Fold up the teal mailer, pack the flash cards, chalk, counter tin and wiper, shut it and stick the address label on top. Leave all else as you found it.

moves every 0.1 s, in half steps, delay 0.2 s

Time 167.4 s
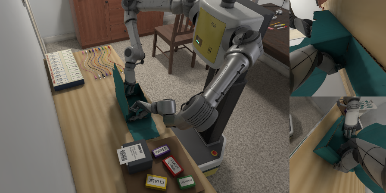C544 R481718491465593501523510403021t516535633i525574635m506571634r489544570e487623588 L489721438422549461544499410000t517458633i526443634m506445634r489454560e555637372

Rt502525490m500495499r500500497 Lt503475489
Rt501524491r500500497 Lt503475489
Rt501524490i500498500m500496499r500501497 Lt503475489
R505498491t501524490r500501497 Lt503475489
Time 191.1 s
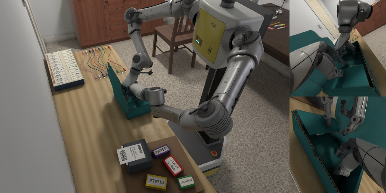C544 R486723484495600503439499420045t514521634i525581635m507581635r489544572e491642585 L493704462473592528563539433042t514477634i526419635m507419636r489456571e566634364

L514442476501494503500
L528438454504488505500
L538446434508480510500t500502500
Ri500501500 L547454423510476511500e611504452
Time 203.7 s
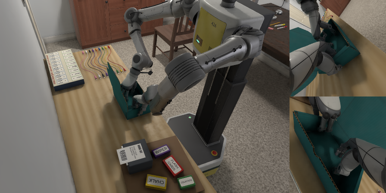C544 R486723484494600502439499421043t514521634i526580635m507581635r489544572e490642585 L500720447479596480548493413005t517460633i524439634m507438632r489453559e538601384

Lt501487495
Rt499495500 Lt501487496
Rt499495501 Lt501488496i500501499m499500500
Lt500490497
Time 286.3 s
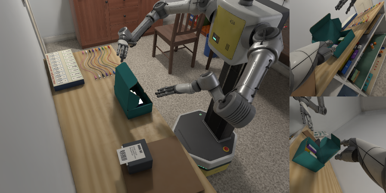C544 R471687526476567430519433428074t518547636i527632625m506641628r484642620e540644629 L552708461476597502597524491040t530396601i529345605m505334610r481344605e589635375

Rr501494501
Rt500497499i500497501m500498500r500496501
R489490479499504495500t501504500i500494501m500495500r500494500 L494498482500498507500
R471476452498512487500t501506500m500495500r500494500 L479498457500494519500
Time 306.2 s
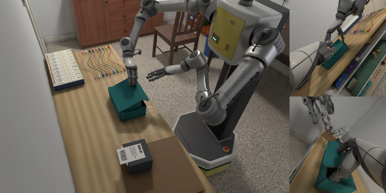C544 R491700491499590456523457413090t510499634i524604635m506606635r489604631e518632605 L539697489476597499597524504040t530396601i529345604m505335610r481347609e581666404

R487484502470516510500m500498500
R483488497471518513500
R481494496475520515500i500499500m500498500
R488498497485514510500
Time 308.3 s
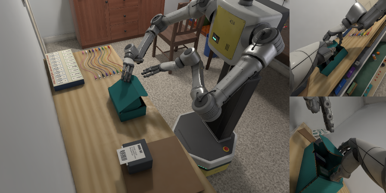C544 R481698489475569432512432428089t510499634i525603635m506604635r489604631e536662611 L531696493476597499597524501040t530396601i529345604m505335610r481347609e577665407

R504512498501500498500 L494504499
Rt499496500
Rt499495500
Rt499494499i500498501 L499502497
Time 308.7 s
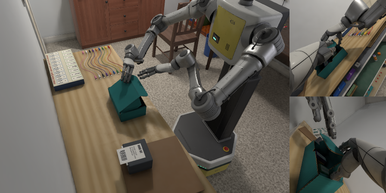C544 R481698490474570433512434426086t511502634i525605635m506604635r489604631e536662611 L527699494476597499597524501040t530396601i529345604m505335610r481347609e576664407

Rt499493499 L492518498
Rt499492499 L485532498
Rt499491499i500497501 L481534496
L481530493
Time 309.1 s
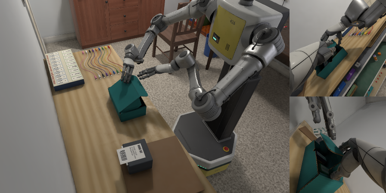C544 R481698490474570433512434426086t511502634i525605635m506604635r489604631e536661611 L526701494476597499597524501040t530396601i529345604m505335610r481347609e576664407

Rt499490498 L478524489e501496494
Rt499490498i501498500 L475520487r499497495e500492493
R502510497499498497500t498489497 L475514487r499496495e499494495
R503512495502496497500i501499499 L480512490m499499499e500496496
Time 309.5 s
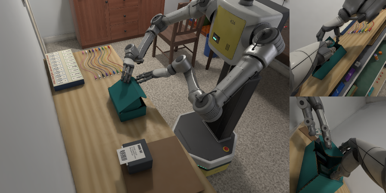C544 R481698489474570433512434426086t510502635i524603636m506604635r489604631e536661611 L521708492475597499597525501040t530396601i529345604m505335611r482347609e578665406

R504512493508490495500t498489497 L490510494r500497496
R505514491513484494500t498489498 L499510497m498498498r500500499
R507514492516482493500 L504508498
R507516492519484492500 L505508499r500500499
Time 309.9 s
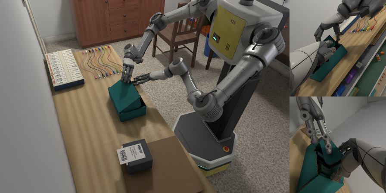C544 R482699489479573435515437424087t510500633i525602635m506604635r489604631e530655609 L518711491475597499597525501039t530396601i529345604m506336611r481346608e578665406

R507518492520484494500t498489498 L504508500m498497497r500496495
R509518493521484496500i501500501 L504506500
R507506492520484498500t500501500i501500501 L505504499m498497496
R508502495520486498500t501507502 L509504501m498499498
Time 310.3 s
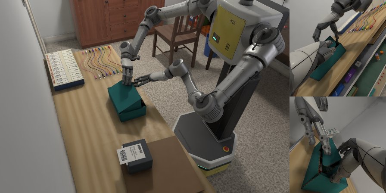C544 R482702488489583445522448417097t509490632i524603635m506604635r489604631e521643604 L519713491475597499597525501040t530396601i529345604m505334611r482348611e579666406

R507500497514492499500t501508502 Lr499496495
Rt501507501 Lm500501501
Lm501501501
Rt501505500 Lm501501502
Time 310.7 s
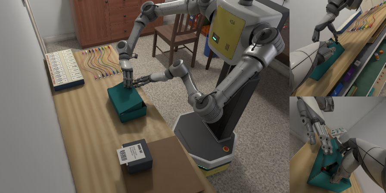C544 R483703488493588454528457414093t509495633i525604636m506604635r489604631e517636600 L519714492475597499597525501040t530396601i529345604m503333608r481347610e579667407

Rt501504501i501498500
R504500498503498499500 L507498497
R501502498513492498500t501504501 L531494495500496500500
R499506502523488500500 L556490492e515512490
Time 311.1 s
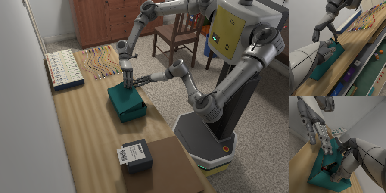C544 R483703488493589454528458414091t510497633i525605635m506604635r489604631e517635600 L519714492476597499597524501040t530396601i529345604m504334610r481347609e579667406

R500506500531488500500 L560482471500502500500e523494462
R501508498532490498500i501496501 L551474447500510500500e532474431
R500508496533492499500t500499500 L544468431501518498500e540454410
R503510495535492500500t500498500i501495501 L541468424501520498500e548440401
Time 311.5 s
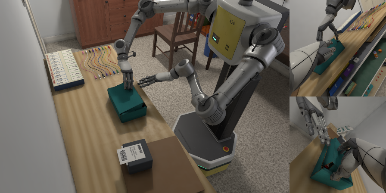C544 R483704488497595469534472410088t510501634i525606635m506604635r489604631e510624591 L529711488475597499597525501040t530396601i529345604m504334610r481346609e585666399

R503510495535494500500 L539466420500522500500e555428400
R504512498532498501500 L535468426500520500500e559428410
R503506499521500501500t500499500i499497500 L522478455501512498500
R502496501i499501500 L508490484
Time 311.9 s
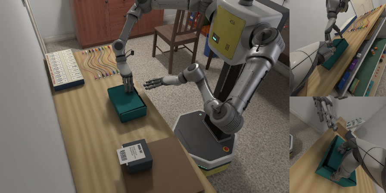C544 R483707489499600493538494408088t510499634i526602636m506604635r489604631e506613577 L538704472475597503596525486040t530396601i529345604m504334610r481346609e597653379

R501480503i499503500 L500498500
R500456504
R497438517498504499500
R494438534494508499500
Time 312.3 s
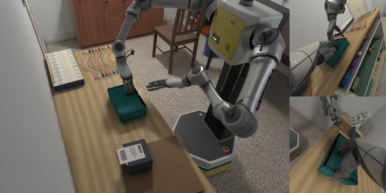C544 R483706489498600499538500408089t510498634i525602636m506604635r489604631e506610576 L540702468476597505596524483040t530396601i529345604m504334610r481347609e599651376

R487448557490516497500
R477458577487522494500
R473466587486524492500
R476470583488522493500
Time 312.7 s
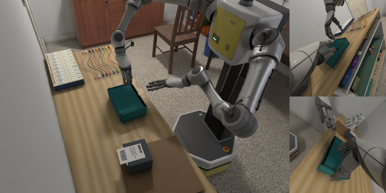C544 R481694495499600495532496405089t510498634i525604636m506603635r489604631e508603586 L540702468476597505596524483040t530396601i529345604m504334610r481347609e599651376

R486480550492514498500
R497492517
hold
R502500497501500498500
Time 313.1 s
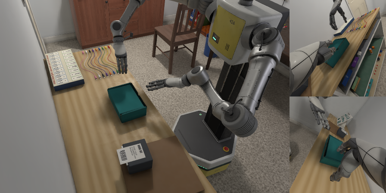C544 R476688511501599486517486402089t510498634i525604636m506603635r489604631e514602603 L540702468476597504596524483040t530396601i529345604m504334610r481347609e599651376

hold
hold
hold
hold
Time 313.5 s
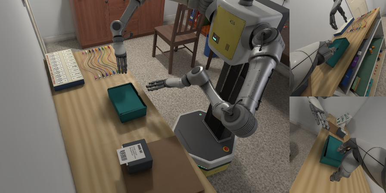C544 R476688511502599487517486402089t510498634i525604636m506603635r489604631e514602603 L539702468476597504596524483040t530396601i529345604m504334610r481347609e598651376

R503498499
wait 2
Lt499502502i499502502m500501500r500501500
Lt495522519i496511511m500524518r500506504
Lt487558534i492520518m499575523r502550520
Lt482593531i490535525m501608489r506595499
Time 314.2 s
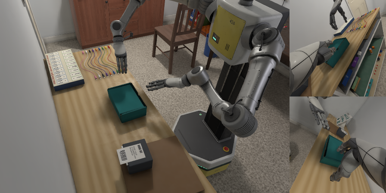C544 R476688511502599487517486402089t510498634i525604636m506603635r489604631e514602603 L539702468476597504596524483040t530397603i528346606m504336612r481348611e598651376

Lt484591513i492528517m503585455r508594459
Li496521511m502540449r506554443
Lt496528495
hold
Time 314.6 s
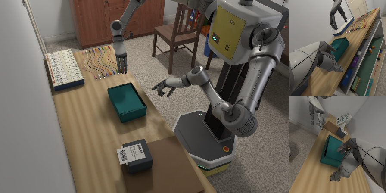C544 R476688511502599487517486402089t510498634i525604636m506603635r489604631e514602603 L540702468476597504596524483062t511494637i517381632m506449596r488452595e598651376

Lm500501498r500500497
hold
B503500500
B512501500
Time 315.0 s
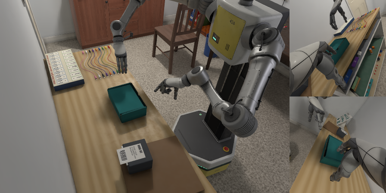C544 R476688511502599487517486402089t510498634i525604636m506603635r489604631e514602603 L539702468476597504596524483074t509510633i517387634m506453581r490457572e598651376

B523503500
B534504500
L496502495500502500500 B541504500
B544504500
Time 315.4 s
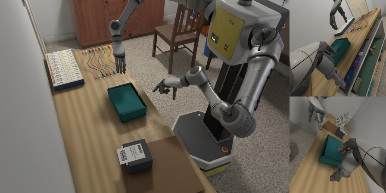C544 R471687508502599486517486402089t510498634i525604636m506603635r489604631e505603598 L534702465476597504596524483074t509510633i517387634m506453581r490457572e590651372

L504498500500500500500 B541504500
L508496502 B535503500
B525502500
B513501500
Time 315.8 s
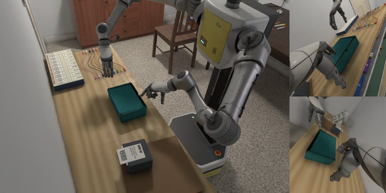C544 R455688500503599487517487402089t510498634i525604636m506603635r489604631e493602592 L518703458476597504596524483074t509510633i517387634m506453581r490457572e578650366

hold
R508494502
hold
hold
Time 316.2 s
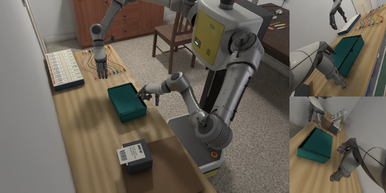C544 R449688498502599487517486402089t510498634i525604636m506603635r489604631e487602590 L513702455476597504596524483074t509510633i517387634m506453581r490457572e572651364

hold
hold
hold
hold
